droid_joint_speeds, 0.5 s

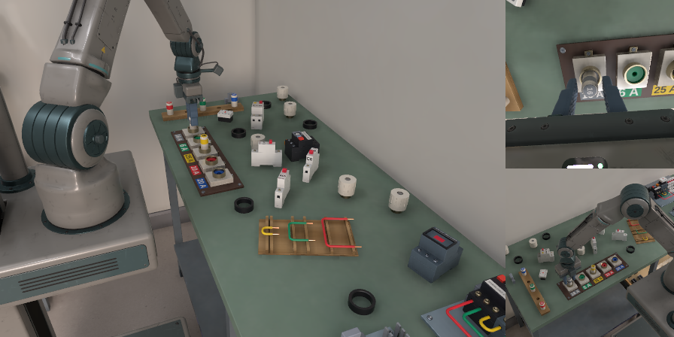R joints -53 37 -1 105 1 38 52, 368 402 860, 0 0 -100, 0 -100 0, 34. Torso joints 501. Base. Camera 136 -729 1378, 30 80 -52, 94 -35 0

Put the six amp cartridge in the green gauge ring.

[-0.04, 0.00, 0.00, -0.38, 0.00, 0.38, 0.04, 0.66, 0.000, 0.000, 0.000, 0.000]
